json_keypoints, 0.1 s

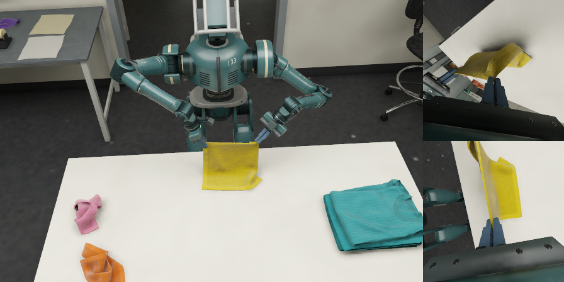R 406 -76 980, 0 34 -94, 100 0 0, 3. L 403 158 988, 26 -67 -70, 62 67 -41, 3. Base. Camera 1670 -32 2281, -70 -1 -71, 3 100 -4
{"right": {"points": [405.6, -117.1, 1092.8, 394.2, -76.3, 980.0, 416.8, -76.2, 980.0]}, "left": {"points": [371.8, 238.6, 1072.2, 409.9, 166.1, 983.7, 395.5, 150.7, 993.2]}, "base": [0.0, 0.0, 0.000]}

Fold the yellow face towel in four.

{"right": {"points": [394.9, -117.2, 1081.8, 384.5, -76.4, 969.0, 404.5, -76.3, 969.0]}, "left": {"points": [361.3, 237.6, 1061.7, 399.4, 165.2, 973.3, 386.6, 151.2, 981.7]}, "base": [0.0, -0.1, 0.000]}
